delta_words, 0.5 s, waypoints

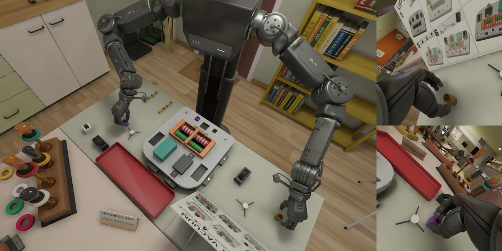R -268 737 533, 0 100 -1, -62 0 -78, 13, tips 13 27 104, 20 52 105, 6 53 105, -8 34 51, -17 33 46. L 386 758 133, 0 100 0, 8 0 100, 40, tips 12 -13 104, 20 -66 106, 5 -66 106, -8 -33 56, -18 -33 50. Base. Camera 813, 3 82 57, 100 -4 0

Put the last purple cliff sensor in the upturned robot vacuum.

R right 124 up 34 near 8 ccw 26 close 13t501512496i499493498m500494498r500500497l500500498 L right 0 open 1t500500500i500500500m500500500r500500500l500500500 B500500500
